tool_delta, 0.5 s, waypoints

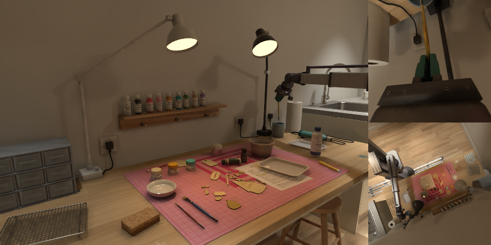R 666 211 1715, -21 80 56, -94 0 -35, 8. Base. Camera 488, 0 21 98, 100 2 0

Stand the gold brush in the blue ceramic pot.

R535501548500502500492
